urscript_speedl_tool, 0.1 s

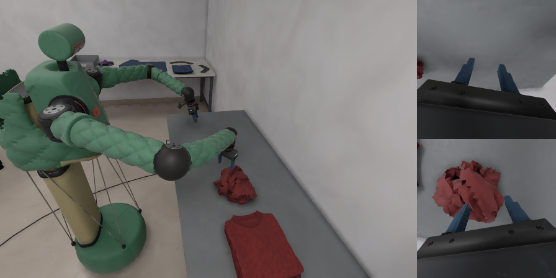R 146 831 910, 1 100 2, -79 0 61, 73. L -47 783 1340, 29 96 6, 7 -9 99, 50. Base. Camera 1814, 3 58 81, 100 -5 0

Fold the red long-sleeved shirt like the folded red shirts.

speedl(in_tool([-0.008, -0.033, 0.052, 0.01, 0.06, -0.61]), a=5) # right
rq_move(86) # right
speedl(in_tool([0.000, 0.000, 0.000, 0.00, 0.00, 0.00]), a=5) # left
rq_move(139) # left
set_base([0.000, 0.000, 0.00])
